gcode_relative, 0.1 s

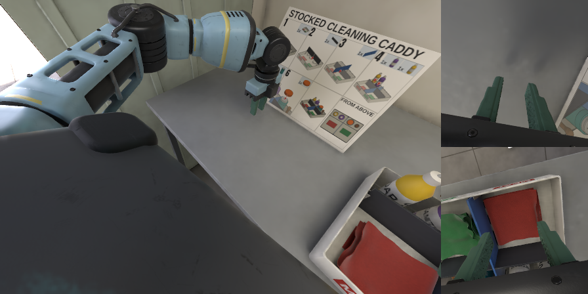R 349 -200 1028, 0 -1 -100, 15 99 -1, 59. L 615 246 864, -1 1 -100, 99 -16 -1, 30. Base. Head 40 54. Camera 177 47 1280, 44 38 -81, 65 -76 0

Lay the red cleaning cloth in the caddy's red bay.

T1 G91 G1 X-3.0 Y-3.2 Z1.2
